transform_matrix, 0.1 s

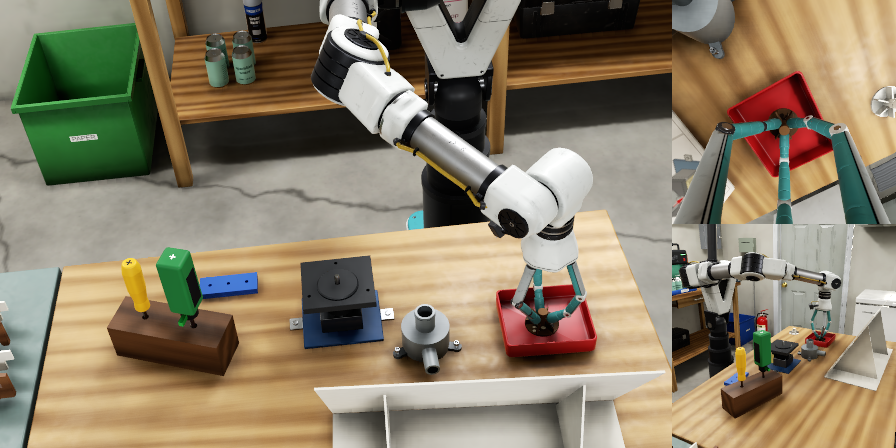R 642 50 29, -5 1 -100, -53 85 3, 11, tips 0 -11 199, 10 6 200, -11 7 199. Camera 1637 -219 1198, -73 -3 -68, 4 100 -8
matrix: -0.849 -0.526 -0.047 0.642 -0.527 0.850 0.006 0.050 0.037 0.030 -0.999 0.029; gripper: 0.011; thumb: 0.000 -0.011 0.199; index: 0.010 0.006 0.200; middle: -0.011 0.007 0.199

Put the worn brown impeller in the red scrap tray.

matrix: -0.849 -0.526 -0.046 0.642 -0.527 0.850 0.007 0.050 0.035 0.030 -0.999 0.027; gripper: 0.000; index: 0.009 0.005 0.199; middle: -0.010 0.007 0.198
